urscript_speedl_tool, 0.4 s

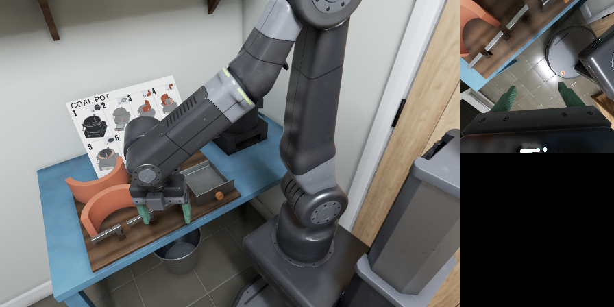R -166 514 408, 0 100 0, 100 0 -1, 87. Base. Camera 1473, -2 62 78, 100 3 0

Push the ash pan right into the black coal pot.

speedl(in_tool([0.158, 0.068, 0.063, 0.00, -0.01, 0.70]), a=5)
rq_move(74)
set_base([0.000, 0.000, 0.000])
